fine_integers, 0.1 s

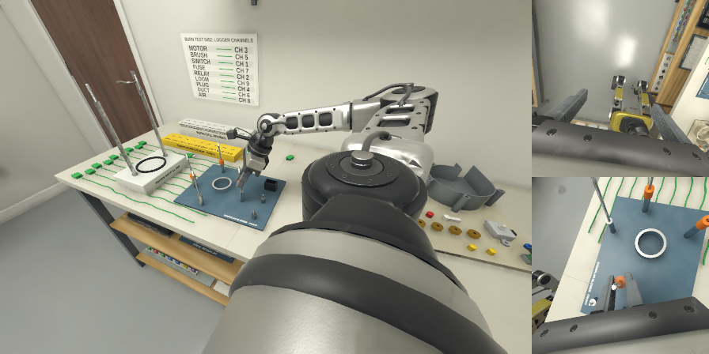R 341 -476 99, 40 24 -88, 51 -86 0, 17. L 299 164 442, 0 0 -100, 0 -100 0, 110. Base. Head -66 38. Camera 75 -79 484, 32 -72 -61, -91 -41 0
34137,-47626,9928,-28265,-7721,-7041,1747,29940,16439,44233,31405,12,7,11000,0,0,0,-11531,6621

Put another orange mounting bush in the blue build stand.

34146,-47630,7768,-28282,-7744,-7028,16,29946,16436,44231,31407,9,2,11000,3,1,0,-11519,6618
